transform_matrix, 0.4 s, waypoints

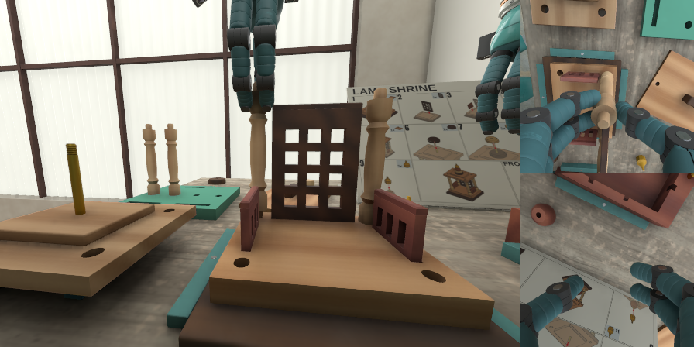R 400 -404 151, 0 0 -100, -22 98 0, 45, tips 0 -32 145, 12 30 146, -12 30 146. L 401 -41 171, -1 1 -100, 97 -25 -2, 12, tips 0 14 145, 12 -14 146, -12 -15 146. Base. Camera 183 -13 117, 98 -14 -14, -14 -99 0
right matrix: -0.975 -0.221 -0.002 0.400 -0.221 0.975 0.002 -0.404 0.001 0.002 -1.000 0.151; gripper: 0.045; thumb: 0.000 -0.032 0.145; index: 0.012 0.030 0.146; middle: -0.012 0.030 0.146
left matrix: 0.250 0.968 -0.013 0.401 0.968 -0.250 0.014 -0.041 0.010 -0.016 -1.000 0.171; gripper: 0.012; thumb: 0.000 0.014 0.145; index: 0.012 -0.014 0.146; middle: -0.012 -0.015 0.146
base: 0.000 0.000 0.000

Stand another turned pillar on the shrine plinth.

left matrix: 0.250 0.968 -0.014 0.401 0.968 -0.250 0.014 -0.041 0.010 -0.017 -1.000 0.166; gripper: 0.000; thumb: 0.000 -0.005 0.135; index: 0.012 0.003 0.139; middle: -0.012 0.002 0.139
